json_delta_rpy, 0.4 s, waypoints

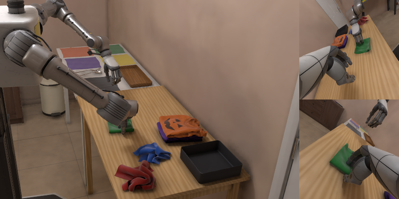R 491 52 799, 0 11 -99, 0 99 11, 36, tips 14 24 134, 25 77 135, 6 76 135, -11 76 132. L 480 355 943, 0 0 -100, -50 87 0, 35, tips 14 -25 134, 25 -76 136, 6 -76 135, -11 -77 131. Base. Camera 230 -1492 1747, 23 87 -44, 97 -24 4

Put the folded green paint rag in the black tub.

{"right": {"position": {"x": -0.1, "y": 1.7, "z": -3.0}, "rotation": {"roll": 1.6, "pitch": 0.2, "yaw": 0.0}, "grip": 0.06, "thumb": {"thumb_x": 2.3, "thumb_y": 22.3, "thumb_z": -5.5}, "index": {"index_x": -1.0, "index_y": -11.4, "index_z": -2.8}, "middle": {"middle_x": 0.0, "middle_y": -6.5, "middle_z": -1.8}, "ring": {"ring_x": 0.0, "ring_y": -4.4, "ring_z": 0.0}}, "left": {"position": {"x": 0.3, "y": 0.3, "z": -0.2}, "thumb": {"thumb_x": -0.2, "thumb_y": -0.1, "thumb_z": 0.0}, "index": {"index_x": 0.0, "index_y": 0.1, "index_z": 0.0}, "middle": {"middle_x": 0.0, "middle_y": 0.1, "middle_z": 0.0}, "ring": {"ring_x": 0.0, "ring_y": -0.6, "ring_z": 0.1}}, "base": {"forward": -0.2, "left": 0.0, "turn_left": 0.0}}
